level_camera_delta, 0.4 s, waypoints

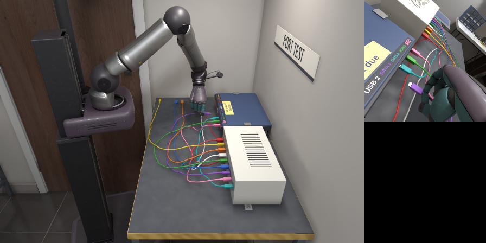R 87 653 1125, 2 100 -2, -6 -2 -100, 0, tips 18 39 107, 19 52 108, 7 44 63, -10 43 56, -22 41 51. Base. Camera 710, -1 52 85, 100 1 0

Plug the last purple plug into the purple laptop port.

R518506497500502500500t504525481i506477480m500500501r500500501l500500500 B500500500
